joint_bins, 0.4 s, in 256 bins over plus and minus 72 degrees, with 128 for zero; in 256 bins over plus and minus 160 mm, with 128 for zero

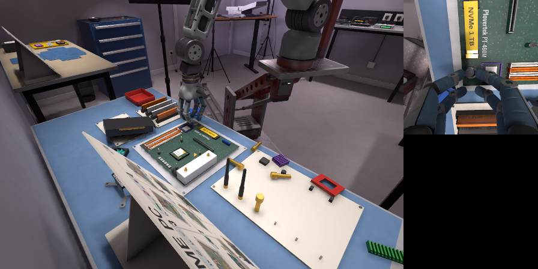R joints 74 49 106 0 25 -14, 381 -519 32, 0 0 -100, 50 -86 0, 17, tips 19 -17 147, 18 16 146, -18 15 147, -18 -16 147. Torso joints 504. Base. Camera 1050 -637 439, -79 18 -59, 23 97 -1

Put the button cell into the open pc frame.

128 128 128 128 128 128 23 128 133 128 128 126 128 128 126 128 128 131 128 128 128 128 128
